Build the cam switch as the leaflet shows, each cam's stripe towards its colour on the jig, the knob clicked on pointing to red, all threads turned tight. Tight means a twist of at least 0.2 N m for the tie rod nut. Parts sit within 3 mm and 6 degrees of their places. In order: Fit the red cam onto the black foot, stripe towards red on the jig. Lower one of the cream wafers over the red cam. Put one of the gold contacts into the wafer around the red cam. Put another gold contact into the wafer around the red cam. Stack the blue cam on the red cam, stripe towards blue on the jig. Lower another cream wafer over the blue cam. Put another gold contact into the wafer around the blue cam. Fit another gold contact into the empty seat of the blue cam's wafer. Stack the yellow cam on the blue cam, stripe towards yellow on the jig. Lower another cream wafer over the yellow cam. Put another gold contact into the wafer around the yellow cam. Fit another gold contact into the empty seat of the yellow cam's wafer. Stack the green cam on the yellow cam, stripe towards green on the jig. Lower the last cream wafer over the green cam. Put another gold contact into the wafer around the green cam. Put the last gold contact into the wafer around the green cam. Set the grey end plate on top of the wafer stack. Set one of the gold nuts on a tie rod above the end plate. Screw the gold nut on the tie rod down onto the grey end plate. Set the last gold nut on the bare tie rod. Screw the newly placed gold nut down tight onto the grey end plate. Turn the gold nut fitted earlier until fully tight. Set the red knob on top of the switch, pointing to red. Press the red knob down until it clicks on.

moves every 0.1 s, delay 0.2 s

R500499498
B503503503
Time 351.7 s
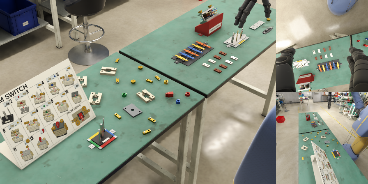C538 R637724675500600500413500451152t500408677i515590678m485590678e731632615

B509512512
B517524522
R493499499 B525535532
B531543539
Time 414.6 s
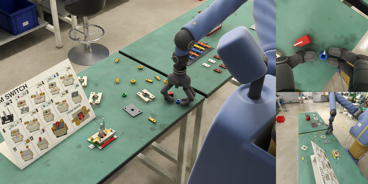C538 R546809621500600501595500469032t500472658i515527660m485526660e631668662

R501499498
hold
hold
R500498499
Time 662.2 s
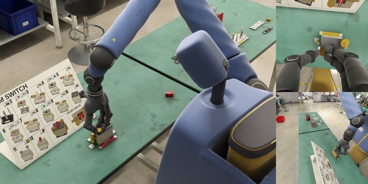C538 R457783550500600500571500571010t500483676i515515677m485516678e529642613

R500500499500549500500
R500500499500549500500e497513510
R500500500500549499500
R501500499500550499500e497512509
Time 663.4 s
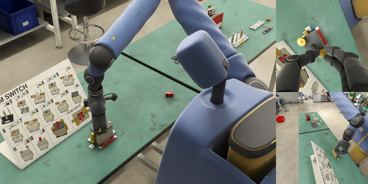C538 R457784551500600500514500401010t500483676i515515677m485516678e527656625

R501501498500548500500e497512507
R501501498500547500500
R501500497500547499500e498511507
R500500497500548499500
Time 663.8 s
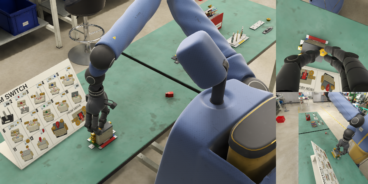C538 R458784551500600500445500416010t500483676i515515677m485516678e526661628

R500501497500547500500e497510504
R500501497500546500500
R500500498500540500500
R500501498500523500500
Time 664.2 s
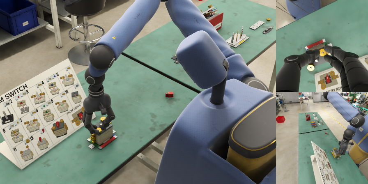C538 R458784550500600500404500472010t500483676i515515677m485516678e525665630

hold
hold
R500495499i500499501
R500491499500497500500t500502499i500499500m500498499
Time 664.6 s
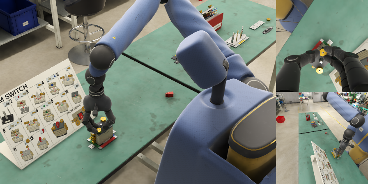C538 R458784550500600500400500510010t500483676i515515677m485516678e525668631

R500492499500481500500t500499500i500500499m500501500e505490497
R500496499501464500500t500497501i500501500e503488495
R500498499501455500500i500502501m500503501e502491495
R500499500500453500500t500498501i500502501
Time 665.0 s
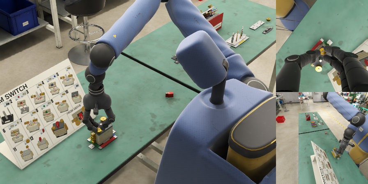C538 R458782550500600500400500498007t500484675i515514677m485514677e526665630

R499499500500453500500e503492497
R499499500500453500500i500501500
R499499499500452500500i500501500e502491495
R499499499500452500500
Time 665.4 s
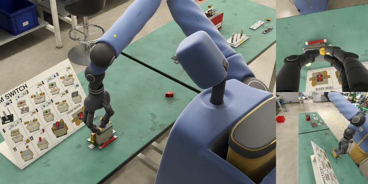C538 R458781551500600500424500435012t500482676i515516678m485517678e527661628

R499499498500451501500
R499500499500451501500e503491494
R499499499501451500500
R499498498501450500500
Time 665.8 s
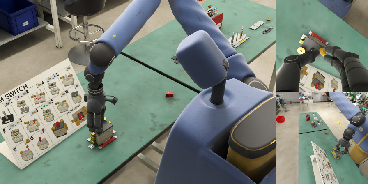C538 R458781551500600500486500401013t500481677i515517678m485517678e528657626

R499499498500450500500e502492495
R499499498500451501500
R499498498500451501500e503490494
R500499498500451500500
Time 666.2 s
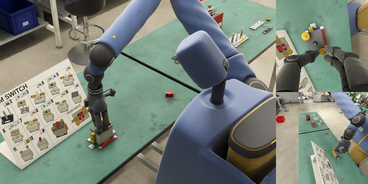C538 R457781551500600500556500417013t500481677i515517678m485517678e528652622

R500499498500451500500e502490492
R499499497500451500500
R500499497500450500500e502490492
R500499497500451500500
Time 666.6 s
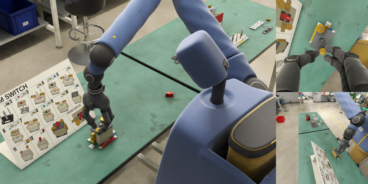C538 R457781550500600500597500476013t500481677i515517678m485517678e529647619

R501499498500451501500e503490492
R501499498500451501500
R501499498500451500500e503490491
R501499498500451500500
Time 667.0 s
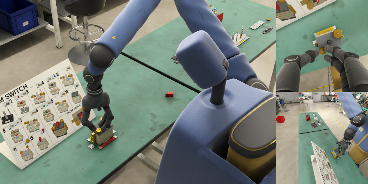C538 R457781550500600500588500548013t500481677i515517678m485517678e530643615

R501499498500451500500e502491491
R501499498500450500500
R501499498500450500500e502490490
R501499499500451500500
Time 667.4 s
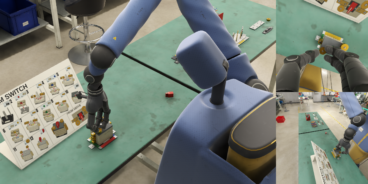C538 R457781550500600500533500594013t500481677i515517678m485517678e531638610

R501499499500451501500e504489489
R501499500500451500500
R501498499500453500500
R500499499500460500500e502493492
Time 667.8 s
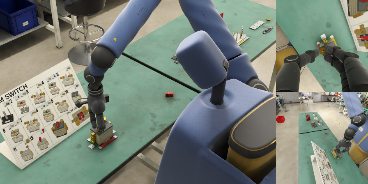C538 R458781550500600500461500592013t500481677i515517678m485517678e532633605

R500500499500477500500
R500499499
hold
hold
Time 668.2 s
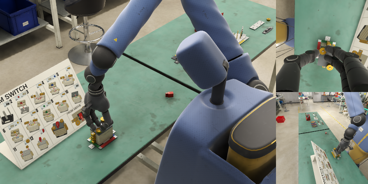C538 R458781550500600500418500558013t500481677i515517678m485517678e533630601

R500504498t500501500
R500508498500503501500t500504498i500497499m500497499
R499507498500519501500t500502500i500498500m500498500
R499502499500536500500t500503499i500498499m500498499e496509511
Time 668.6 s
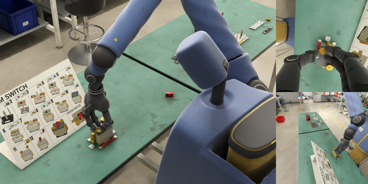C538 R458782550501600500418500557013t500482677i515517678m485517678e532630601

R499500498500546500500t500504499i500498499m500497499
R499501498500549500500
R499501498500550500500i500499500e497513512
R499500499500550499500
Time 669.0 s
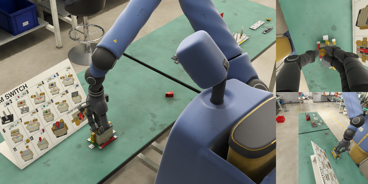C538 R458784550500600500451500587010t500483676i515515677m485516677e531634605

R499500499500550499500e496512511
R499501499500550500500
R499501499501550500500
R499501500501550499500e495513510
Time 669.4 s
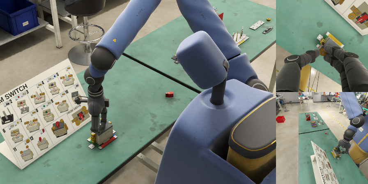C538 R457784550500600500522500598009t500483676i515515677m485516677e530638610

R499501500500550499500
R500501500500550500500e498512511
R500501500500550500500
R500501500501549499500
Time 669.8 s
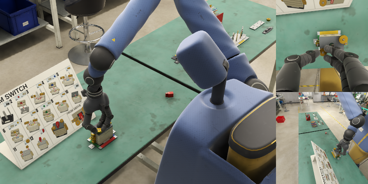C538 R457784550500600500582500557009t500484676i515515677m485516677e529644614

R500501500501550499500e497512510
R501501500500550500500
R501501500500549500500e498513510
R501501500500550499500
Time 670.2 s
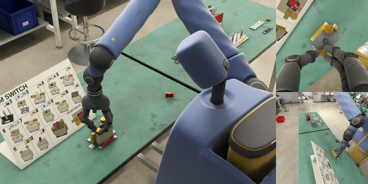C538 R457784550500600500599500487009t500484676i515515677m485516677e528648618

R501501499500550499500e497513508
R501501499500550499500
R502501499501550500500
R502501499501550500500e497512508
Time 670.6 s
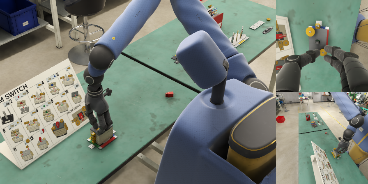C538 R457784551500600500565500424009t500484676i515515677m485516678e528653622

R501501498500550499500
R501501498500549499500e498512508
R501501498500548500500
R501501498500548500500e498512507
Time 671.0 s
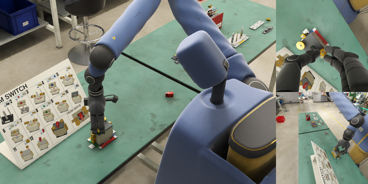C538 R458784551500600500497500400009t500484676i515515677m485516678e527658626

R501501498500548500500
R501501497500547500500e497511506
R500501497500548499500
R500501497500548499500
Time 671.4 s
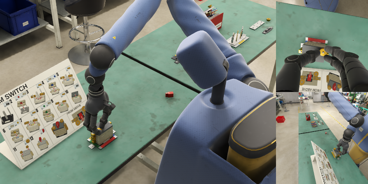C538 R458784551500600500433500426009t500484676i515515677m485516677e526662628

R500501497500547500500e498511505
R500501498500542500500
R500501498500525500500
R500501498500509500500
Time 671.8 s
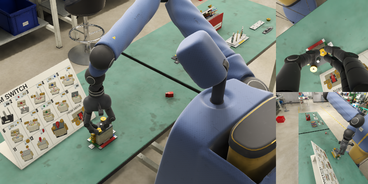C538 R458784550500600500401500487009t500483676i515515677m485516677e525666630

hold
hold
R500494499t500503499m500498500
R500488499501497500500t500501500i500499500m500499500
